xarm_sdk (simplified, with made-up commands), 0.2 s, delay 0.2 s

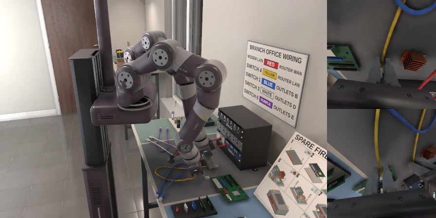R 320 -229 56, 38 25 -89, 4 96 28, 12. L 388 -107 28, 37 -1 -93, 1 100 0, 12. Base. Camera 115 -1140 735, 5 93 -38, 100 -6 -2
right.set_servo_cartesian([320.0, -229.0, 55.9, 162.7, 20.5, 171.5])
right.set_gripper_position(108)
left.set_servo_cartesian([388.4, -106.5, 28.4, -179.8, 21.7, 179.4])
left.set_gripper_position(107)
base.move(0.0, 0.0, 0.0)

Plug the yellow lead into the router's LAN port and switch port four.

right.set_servo_cartesian([320.1, -229.2, 55.9, 162.6, 20.5, 171.6])
right.set_gripper_position(0)
left.set_servo_cartesian([397.5, -100.0, 38.1, -180.1, 22.8, 179.8])
left.set_gripper_position(0)
base.move(0.2, 0.0, 0.0)
